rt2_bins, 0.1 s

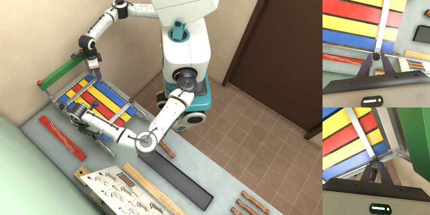R 508 -24 145, 0 0 -100, 23 -97 0, 27. L 502 351 147, 0 0 -100, -91 41 0, 37. Base. Camera 205 801 1255, -4 -47 -88, -100 5 2

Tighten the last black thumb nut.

0 128 128 128 128 128 128 171 128 128 128 128 128 128 181 128 128 128
